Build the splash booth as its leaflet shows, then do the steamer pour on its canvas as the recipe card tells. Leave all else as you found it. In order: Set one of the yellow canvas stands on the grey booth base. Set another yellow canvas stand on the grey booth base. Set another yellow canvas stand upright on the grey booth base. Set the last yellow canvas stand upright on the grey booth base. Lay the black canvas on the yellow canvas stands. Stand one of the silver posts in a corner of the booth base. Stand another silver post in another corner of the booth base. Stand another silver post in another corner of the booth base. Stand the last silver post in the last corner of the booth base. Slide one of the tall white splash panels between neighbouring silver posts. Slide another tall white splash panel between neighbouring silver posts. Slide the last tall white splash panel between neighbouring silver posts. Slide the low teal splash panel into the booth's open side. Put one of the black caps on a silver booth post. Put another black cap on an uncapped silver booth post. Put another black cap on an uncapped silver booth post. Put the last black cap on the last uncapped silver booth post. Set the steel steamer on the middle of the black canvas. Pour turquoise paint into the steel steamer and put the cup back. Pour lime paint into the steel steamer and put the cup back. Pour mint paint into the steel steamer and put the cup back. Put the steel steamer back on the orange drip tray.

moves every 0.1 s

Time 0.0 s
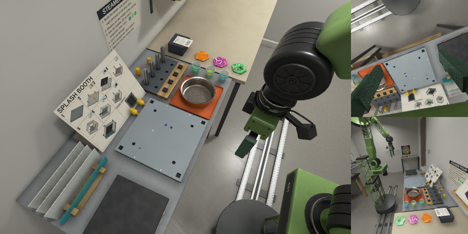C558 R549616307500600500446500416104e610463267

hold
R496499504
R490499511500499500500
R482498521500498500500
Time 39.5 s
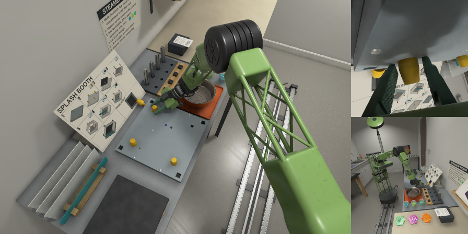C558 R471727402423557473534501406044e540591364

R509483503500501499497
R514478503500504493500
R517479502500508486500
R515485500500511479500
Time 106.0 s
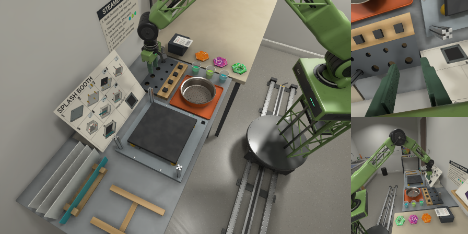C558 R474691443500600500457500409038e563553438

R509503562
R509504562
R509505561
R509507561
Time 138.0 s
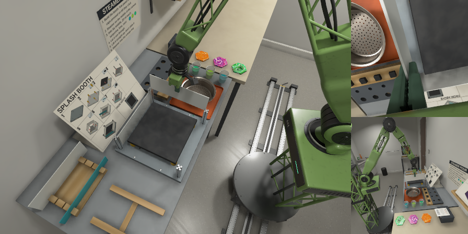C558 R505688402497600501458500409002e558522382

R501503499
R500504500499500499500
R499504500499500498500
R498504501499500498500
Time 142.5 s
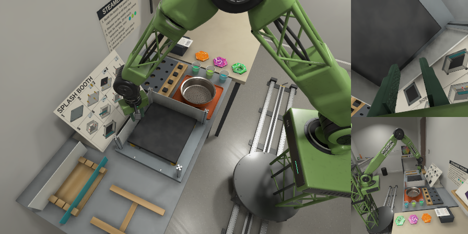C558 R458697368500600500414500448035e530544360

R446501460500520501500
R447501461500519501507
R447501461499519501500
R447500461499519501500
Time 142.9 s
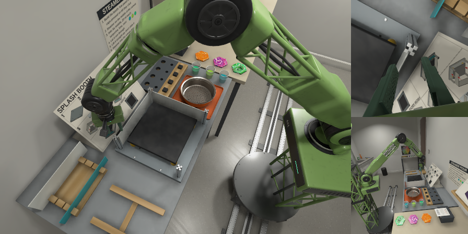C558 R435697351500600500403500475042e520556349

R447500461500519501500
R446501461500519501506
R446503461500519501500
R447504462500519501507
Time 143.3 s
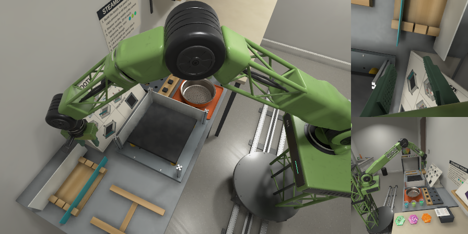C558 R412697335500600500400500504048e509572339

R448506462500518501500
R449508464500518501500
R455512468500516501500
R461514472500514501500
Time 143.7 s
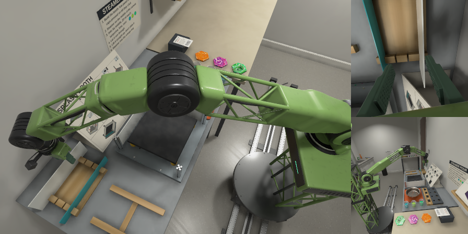C558 R390700320500600500405500530055e498597330

R469513478500511501500
R477512484500508500500
R487508492
R495504498499501501500
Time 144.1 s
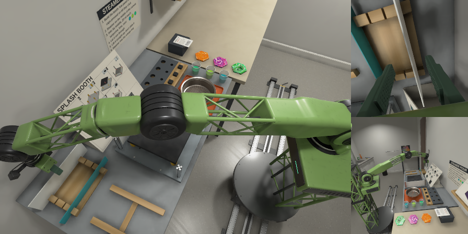C558 R380705312501600501409500542055e492617325

hold
hold
hold
hold
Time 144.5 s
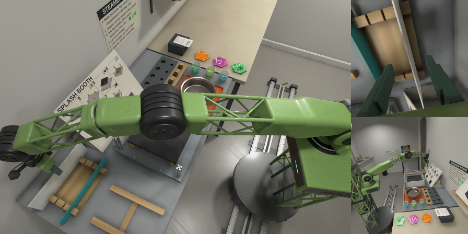C558 R380705312500600500409500542055e493616326

hold
R499500501
hold
hold
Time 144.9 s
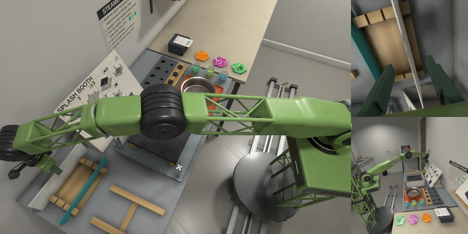C558 R380705313499600500409500542055e493617326

hold
R500505500500500500483
R500511500500500500463
R500515500
R499517500
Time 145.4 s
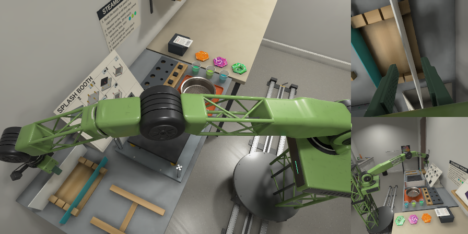C558 R380708313500600500409500542040e492618326

R499521500
R500525500
R500523500
R500519500
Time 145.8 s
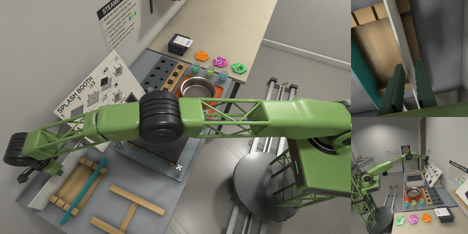C558 R380717313500600500409500542018e491624326

R500512500
hold
hold
R500500500500500500482
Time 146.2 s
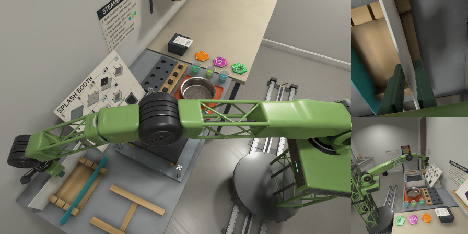C558 R380721313499600500409500542018e491626325

R500500500
hold
hold
hold
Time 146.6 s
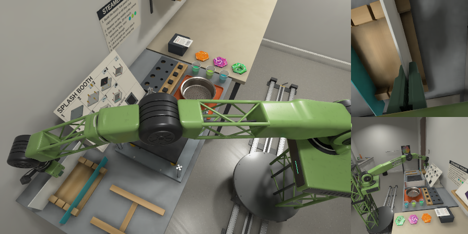C558 R380721313500600500409500542002e491626325

hold
hold
hold
R500491500
R500480500
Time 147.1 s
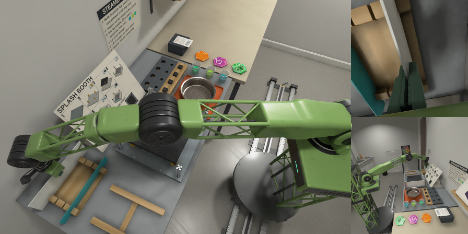C558 R380721313500600500409500542002e491625326

R500468500
R500462500
R500451500
R502442500500499500500
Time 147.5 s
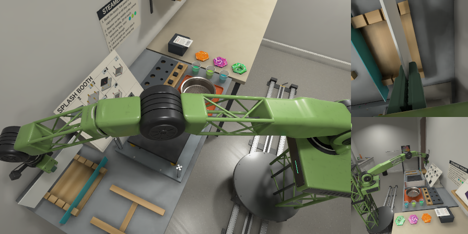C558 R380704313499600500409499542002e493616326

R510442502501495500500
R519447504501491500500
R529461506500486500500
R536478509500483499500
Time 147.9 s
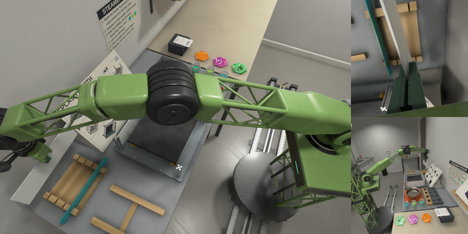C558 R385683314499600500405499533002e500593327

R540489510501481499500
R545493510501478500500
R550496511500476500500
R555498513500474500500
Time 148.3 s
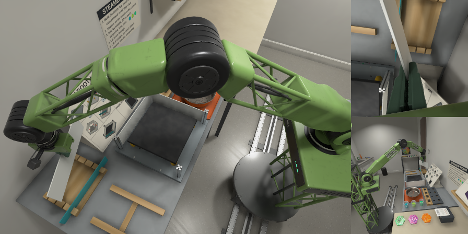C558 R406679318498600501400498498002e512568329

R559499513501471499500
R562499513501470499500
R562500513501470499500
R563501514501470499500
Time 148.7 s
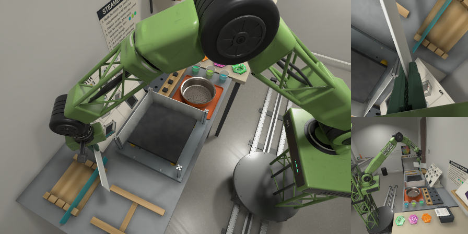C558 R429679323498600501408498460002e527548332

R563502513501470500500
R561504513501470500500
R559505513501471499500
R552506512501475499500
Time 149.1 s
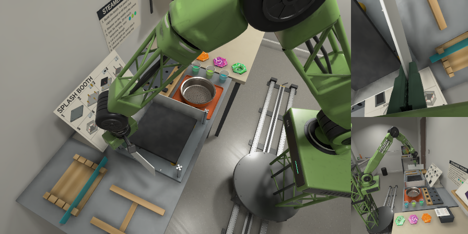C558 R459681329496600501439499421002e540533335

R541506509500480499500
R526507506500487499500
R513509503500494499500
R505507501500498500500
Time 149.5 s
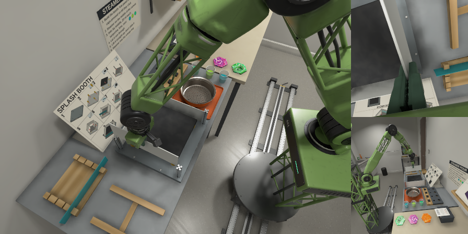C558 R471684332497600501457499410002e544529336

R501504500500499500500
hold
R499500500
hold
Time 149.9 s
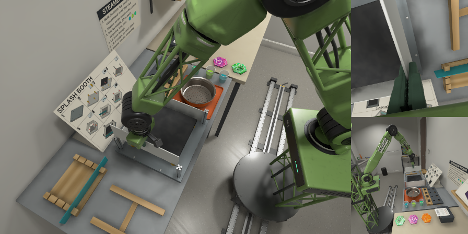C558 R472685332497600501457499410002e543530336

R500501500
R500505499
R501506499
R502505499
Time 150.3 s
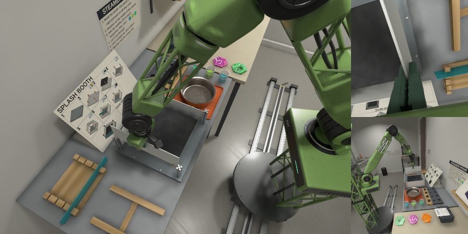C558 R472687332497600501457499410002e543531336

R502504499
R502504499
R501503500500500499500
R500503500499500498500
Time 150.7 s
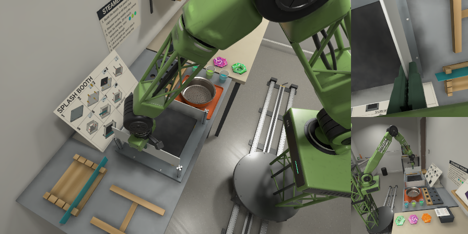C558 R473689331498600501457500410002e542532336

R499503501499500498500
R497504501499500498500
hold
hold
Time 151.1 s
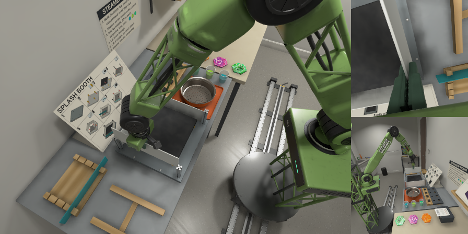C558 R472690332500600499457499410002e540533337

R500500500
hold
hold
hold
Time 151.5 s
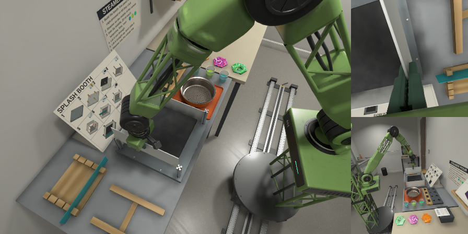C558 R472690332500600499457499410002e540533337

R500507500
R500517500
R500526500
R500531500
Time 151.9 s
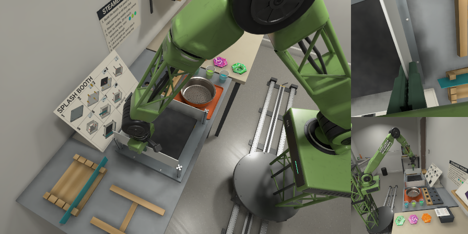C558 R472697332500600499457499410002e536537336

R500534500
R500535500
R500530500
R500524500
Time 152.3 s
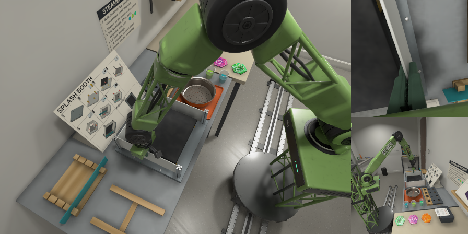C558 R472712332500600499457499410002e527546336

R501517500
R500511500
hold
R500501500
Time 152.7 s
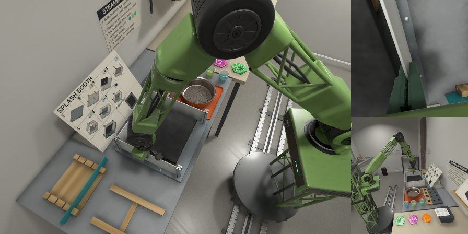C558 R472716332500600499457499410002e524550336

hold
hold
R500500500500500500514
hold
hold
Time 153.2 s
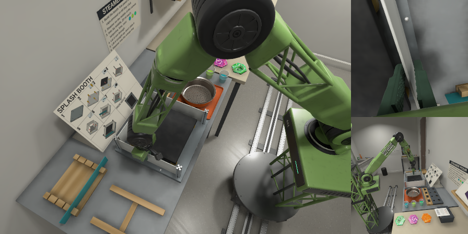C558 R472716332500600499457499410020e524550336

hold
hold
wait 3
R500501500
hold
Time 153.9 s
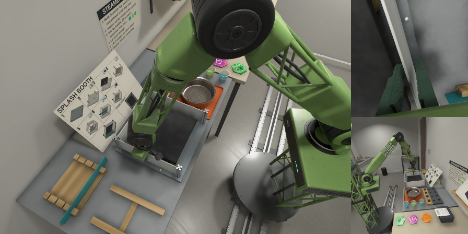C558 R472717332500600499457499410020e524550336

hold
hold
R500491500
R500481500
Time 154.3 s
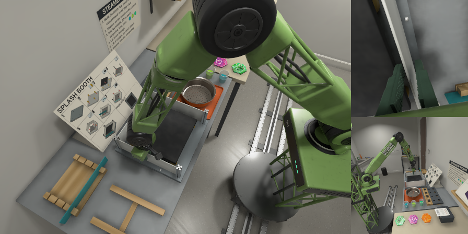C558 R472714332500600499457499410020e525549336

R500469500
R497464499500502500500
R484472492500511499500
R468485484500522499510
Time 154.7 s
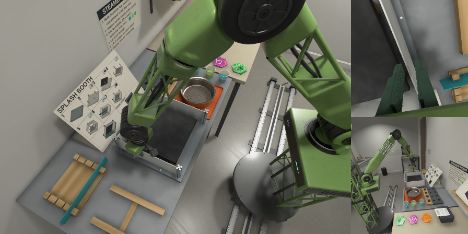C558 R467701329500600499448499415020e531542335

R458497479500528499500
R457499478500530500500
R458500478500530501500
R457503478500530501510
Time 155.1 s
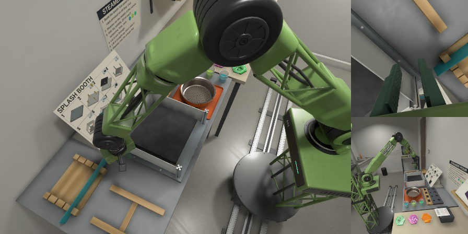C558 R449701320500600499416500446032e525550330

R457504479500530501500
R457506479500530500500
R457509478500530500500
R457513478500530501515
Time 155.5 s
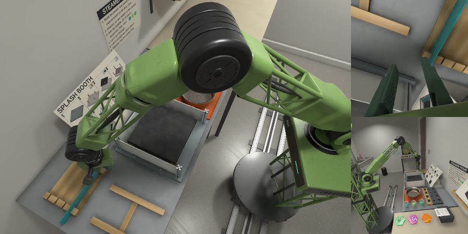C558 R430704311500600500401500487042e517562325

R457517478500529501500
R458521479500529501500
R462523481500527501500
R468522483500523501500
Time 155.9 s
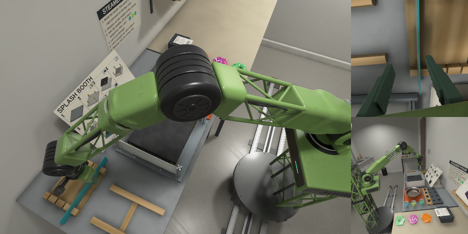C558 R413713303500600500404500528055e507580319

R475518487500517501500
R483514492500511501500
R492507497500506501500
hold
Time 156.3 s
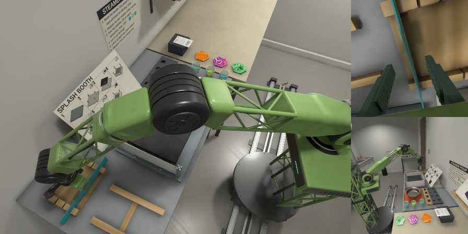C558 R407718300500600500409500542055e503591317

hold
hold
R500505500500500500485
R500510500500499500463
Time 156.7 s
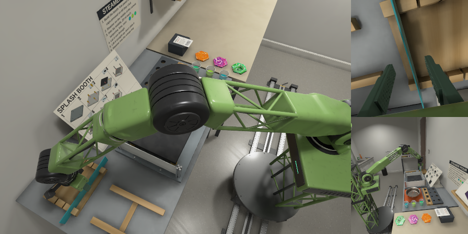C558 R407719300499600500409499542049e502591317

R500513500
R500514501
R500517501
R500520500
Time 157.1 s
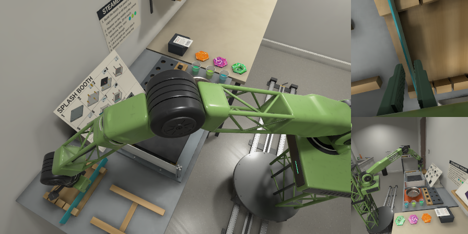C558 R407726300499600500409499541018e501595317

R500518500
R500514500
R500509500
hold
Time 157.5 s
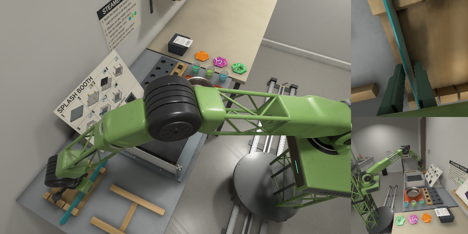C558 R407731300499600500409499541018e499599316

hold
R500499500500500500482
hold
hold
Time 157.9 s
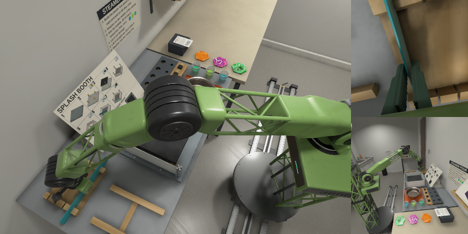C558 R407731300499600500409499541011e499599316

hold
hold
hold
R500491500
